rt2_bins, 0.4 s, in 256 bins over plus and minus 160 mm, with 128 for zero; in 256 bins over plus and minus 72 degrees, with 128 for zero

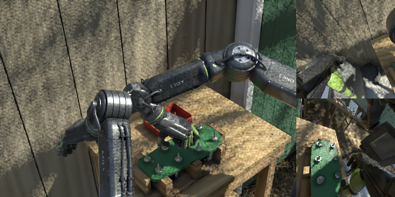R 439 -37 133, -1 0 -100, -87 -49 1, 29, tips 16 15 108, 16 74 108, 6 44 74, -10 40 66, -21 39 59. L 550 204 258, 0 0 -100, -100 0 0, 96, tips 15 12 123, 21 -106 124, 4 -106 125, -13 -107 122, -28 -104 102. Base. Camera 32 691 918, 46 -67 -59, -85 -53 -6

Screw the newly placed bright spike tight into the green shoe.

0 127 127 128 128 128 196 199 128 130 128 128 125 128 128 128 128 128 128 128 128 128 128 128 128 128 128 128 128 0 128 128 128 128 128 128 128 128 128 128 128 128 128 128 128 128 128 128
